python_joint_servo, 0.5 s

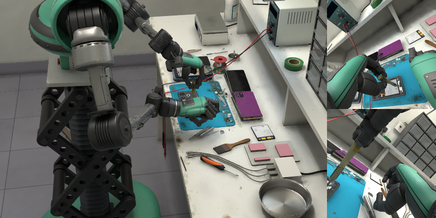R joints 8 40 -67 108 119 61 -79, 400 -95 817, 62 1 -79, 79 2 62, 16, tips 17 25 106, 17 68 107, 6 44 74, -10 41 66, -21 39 60. L joints 33 22 -74 119 -4 -106 86, 352 6 894, 5 3 -100, -96 -27 -5, 5, tips 15 -38 123, 23 -57 125, 6 -58 124, -10 -43 56, -22 -42 51. Torso joints 342. Base. Camera 75 -1509 1888, 9 81 -58, 99 -12 -1
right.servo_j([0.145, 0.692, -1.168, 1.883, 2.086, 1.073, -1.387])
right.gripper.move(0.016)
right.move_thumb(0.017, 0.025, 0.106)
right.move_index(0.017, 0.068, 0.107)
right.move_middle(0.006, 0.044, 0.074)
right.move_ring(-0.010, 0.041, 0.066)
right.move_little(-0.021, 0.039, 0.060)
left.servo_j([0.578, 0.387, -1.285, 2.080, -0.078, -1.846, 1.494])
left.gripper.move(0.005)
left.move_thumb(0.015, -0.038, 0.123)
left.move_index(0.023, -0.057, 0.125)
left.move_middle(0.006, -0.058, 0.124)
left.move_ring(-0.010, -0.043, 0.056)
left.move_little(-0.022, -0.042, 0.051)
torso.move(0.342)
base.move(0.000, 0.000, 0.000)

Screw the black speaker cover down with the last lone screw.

right.move_thumb(0.017, 0.025, 0.107)
right.move_index(0.017, 0.068, 0.108)
left.servo_j([0.568, 0.401, -1.300, 2.096, -0.113, -1.829, 1.517])
left.gripper.move(0.000)
left.move_thumb(0.015, -0.049, 0.119)
left.move_index(0.022, -0.052, 0.123)
left.move_middle(0.006, -0.052, 0.122)
left.move_ring(-0.011, -0.042, 0.057)
left.move_little(-0.021, -0.041, 0.051)
